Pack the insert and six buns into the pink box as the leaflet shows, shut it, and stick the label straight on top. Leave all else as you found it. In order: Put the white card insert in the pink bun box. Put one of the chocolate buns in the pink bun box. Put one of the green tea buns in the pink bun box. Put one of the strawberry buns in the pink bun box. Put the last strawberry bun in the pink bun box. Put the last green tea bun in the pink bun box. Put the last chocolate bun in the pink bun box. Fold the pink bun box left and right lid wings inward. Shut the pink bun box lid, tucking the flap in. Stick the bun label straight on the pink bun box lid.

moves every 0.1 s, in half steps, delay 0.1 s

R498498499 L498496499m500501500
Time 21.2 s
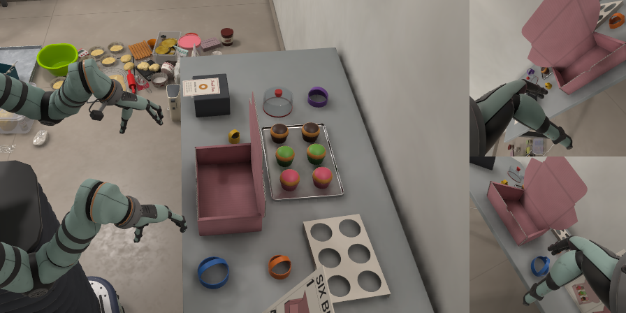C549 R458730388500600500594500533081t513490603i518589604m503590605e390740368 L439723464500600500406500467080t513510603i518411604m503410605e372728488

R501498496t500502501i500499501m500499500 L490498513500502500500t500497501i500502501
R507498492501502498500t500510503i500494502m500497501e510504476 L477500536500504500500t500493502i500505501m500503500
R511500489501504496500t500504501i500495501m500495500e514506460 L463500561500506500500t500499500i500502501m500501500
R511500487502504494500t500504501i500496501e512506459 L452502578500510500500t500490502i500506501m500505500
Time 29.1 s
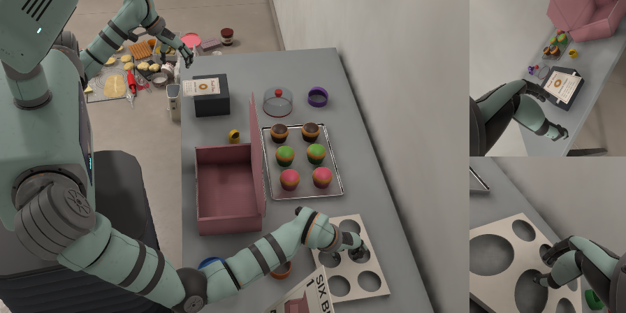C549 R566763391507600502599493515030t513518605i517560605m504561605e475727351 L454737548500600500402500522065t513499605i518422605m504422605e381727518

Rt500506500i500495500m500495500
Rt500506500
Rt500505500i500495500m500495500
Rt500505500i500495500m500495500
Rt500505500i500495500m500495500
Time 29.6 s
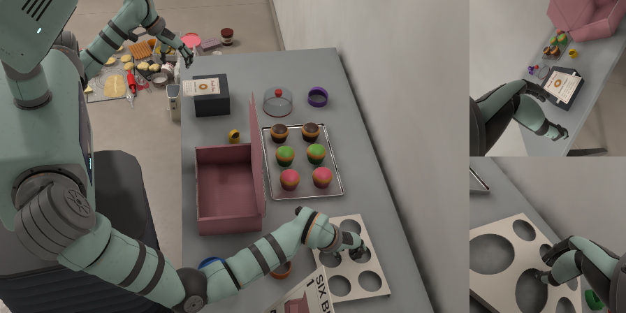C549 R566763391507600502599493515018t513524605i517555605m504556605e475727351 L454737548500600500402500522065t513499605i518422605m504422605e381727518

Rt500500499i500495500m500501500
Rt500502499i500499500m500500499
hold
hold
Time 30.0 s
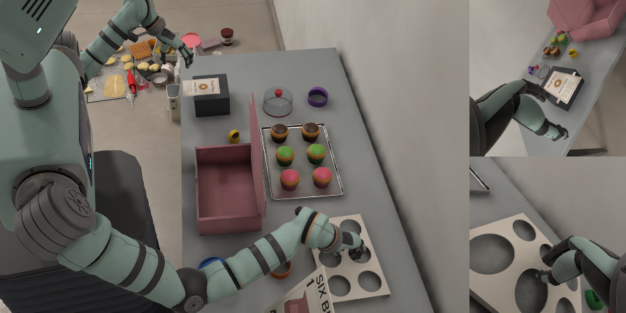C549 R566763391507600502599493515017t513524605i517552606m504555605e475727351 L454737548500600500402500522065t513499605i518422605m504422605e381727518

Ri500500499
hold
hold
R499472497
R498444499
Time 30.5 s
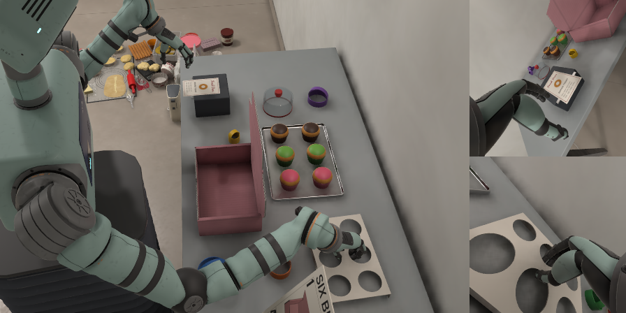C549 R566763391507600502599493515017t513525605i517553605m504555605e475727351 L454737548500600500402500522065t513499605i518422605m504422605e381727518

R497420503
R498404506
R495394507500502500500
R493390508
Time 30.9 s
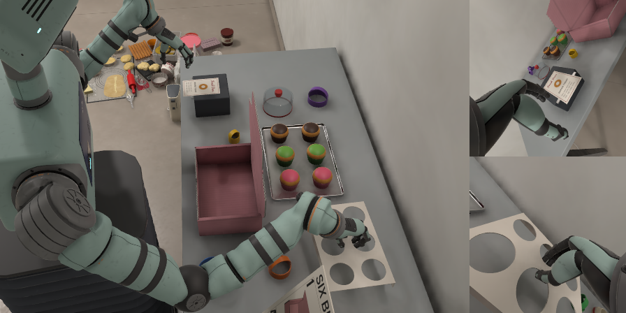C549 R566745392508600502599492515017t513525605i517553605m504555605e479724354 L454737548500600500402500522065t513499605i518422605m504422605e381727518

R486392509500502500500
R473396513500504500500
R457400517499506497500e516484526
R447410520499508497500e513486516
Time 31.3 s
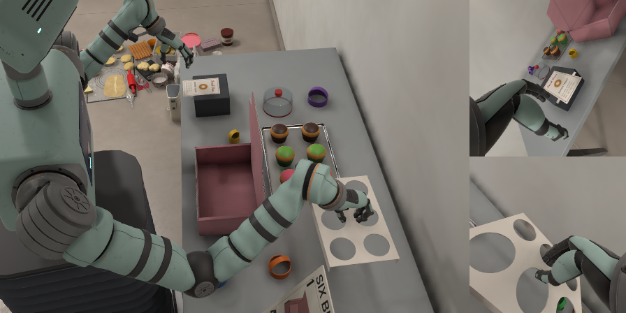C549 R562722395509600502599491513017t513525605i517553605m504555605e482720359 L454737548500600500402500522065t513499605i518422605m504422605e381727518

R448426516499508497500e513486511
R458442514501506498500e513484505
R476468508e510490502
Re504494501
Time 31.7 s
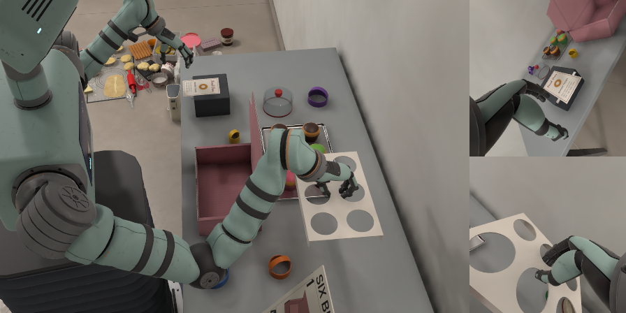C549 R552708399511599502599488508017t513525605i517553605m504555605e484718360 L454737548500600500402500522065t513499605i518422605m504422605e381727518

hold
hold
hold
hold
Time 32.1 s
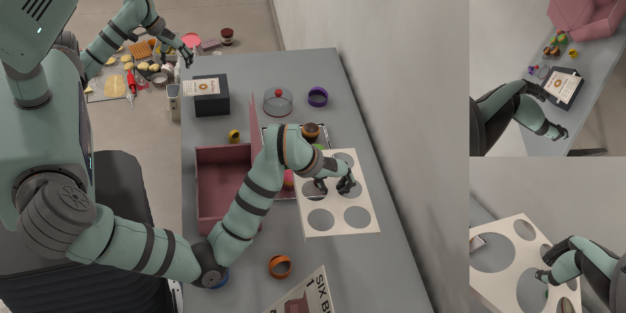C549 R552708399511599502599489508017t513525605i517553605m504555605e484718361 L454737548500600500402500522065t513499605i518422605m504422605e381727518

R496490499 L499490497e484482513
R497478497e489488528 L499478497e453438533
R497460497e478474545 L496464499e438400542
R494448498e477458549 L494450498501500498500e445384543
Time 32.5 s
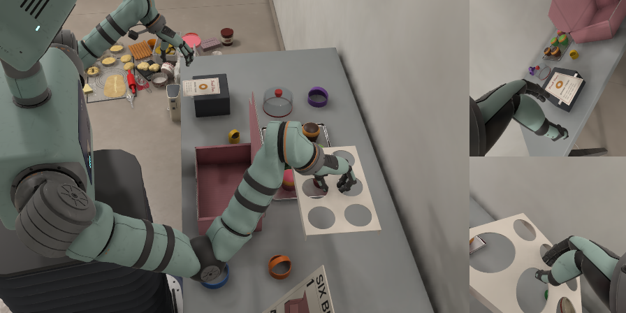C549 R552703399511599502599489508017t513525605i517553605m504555605e482715366 L454733548500600500402500522065t513499605i518422605m504421605e372715524

R494444498e478454550 L494444498e457382539
R499452497e482454540 L499450497e471396530
R501460496e481456531 L501456498e480410522
R501462496e481456531 L501458498e484414519
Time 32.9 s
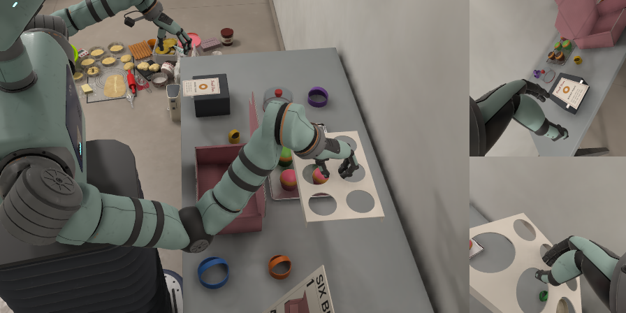C549 R551692399511599502599489508017t513525605i517553605m504555605e478704376 L454722548500600500402500522065t513499605i518422605m504421605e365691531

R501464498e478458534 L499462497e487416516
R498476499e475464531 L497474497e490426513
Re478480528 L496490499500500500500e494450510
Le500480506
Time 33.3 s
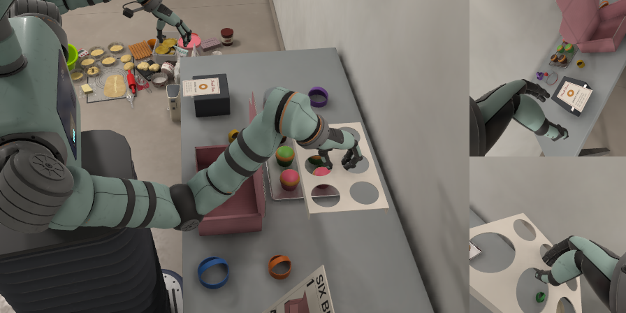C549 R551687399511599502599489508017t513525605i517553605m504555605e473697382 L454717548500600500402500522065t513499605i518422605m504421605e362675534

R499500497
hold
hold
B500500499
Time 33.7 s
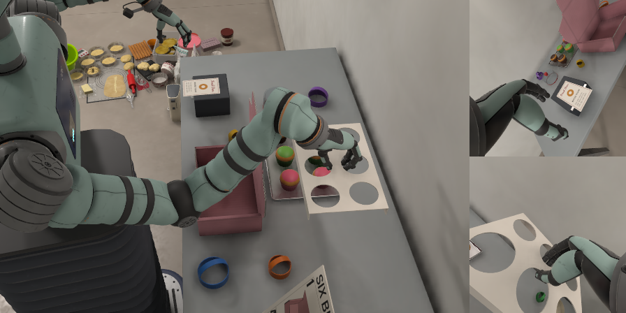C549 R552688399511599502599489508017t513525605i517553605m504555605e473697383 L454717548500600500402500522065t513499605i518422605m504421605e362675534

B499503494
B498508485
B496512475
B495516466
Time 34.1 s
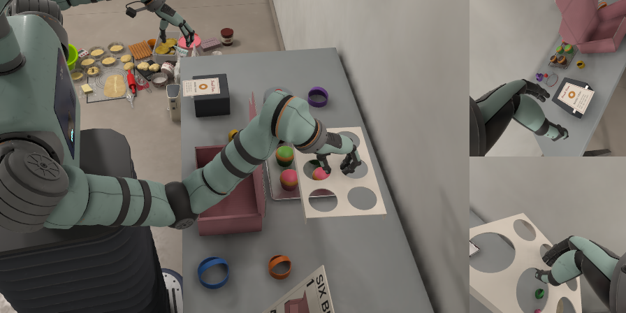C549 R550688395511599501599489503017t513525605i517553605m504555605e470697383 L458717548500600500403500526065t513499605i518422605m504421605e366675539

B493521457
B492525449
B492528442
B491531436
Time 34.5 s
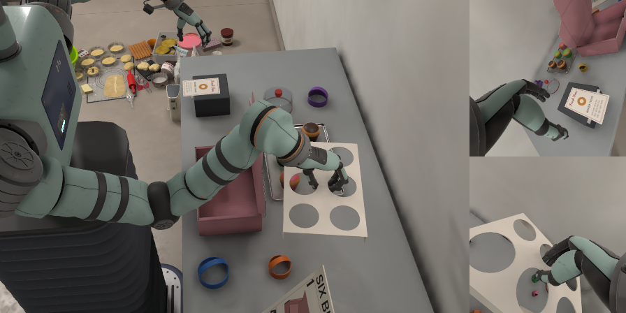C549 R542688385511599500599489491017t513525605i517553605m504555605e463697382 L471717549500600500408500538065t513499605i518422605m504421605e376675548

B490534430
B490536426
B490538423
B489539421
